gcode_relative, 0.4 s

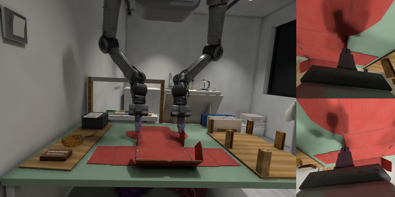R 120 -123 857, 46 -1 -89, 2 100 0, 2. L 125 88 858, 45 -1 -89, 2 100 0, 2. Base. Camera 833 -132 1100, -99 7 -12, 7 100 4

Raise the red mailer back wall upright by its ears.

T1 G91 G1 X15.4 Y0.2 Z11.1 A0.4 B14.0 C-0.3 S0.0
T2 G91 G1 X15.1 Y-0.9 Z11.9 A0.5 B13.3 C0.1 S0.0
